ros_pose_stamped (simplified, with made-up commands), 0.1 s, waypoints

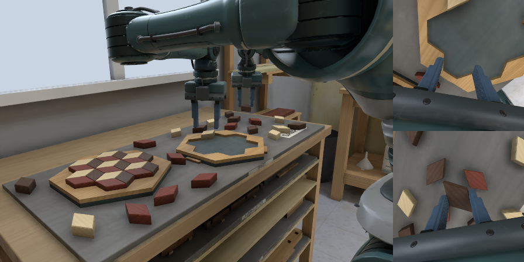R 611 -247 99, 12 -12 -99, -67 -74 1, 35. L 469 67 101, 2 -1 -100, -81 -59 -1, 51. Base. Camera -160 575 314, 77 -58 -28, -61 -80 -2
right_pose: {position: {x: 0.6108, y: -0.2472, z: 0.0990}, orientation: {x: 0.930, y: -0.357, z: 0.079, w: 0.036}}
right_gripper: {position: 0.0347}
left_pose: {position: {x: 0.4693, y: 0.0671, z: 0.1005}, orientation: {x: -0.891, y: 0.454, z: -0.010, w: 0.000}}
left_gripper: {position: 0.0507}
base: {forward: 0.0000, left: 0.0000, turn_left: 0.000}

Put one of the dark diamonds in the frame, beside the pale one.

right_pose: {position: {x: 0.5863, y: -0.1804, z: 0.0978}, orientation: {x: 0.923, y: -0.375, z: 0.079, w: 0.037}}
right_gripper: {position: 0.0000}
left_pose: {position: {x: 0.4133, y: 0.1195, z: 0.0992}, orientation: {x: -0.893, y: 0.451, z: -0.004, w: -0.002}}
base: {forward: 0.0006, left: -0.0003, turn_left: -0.001}
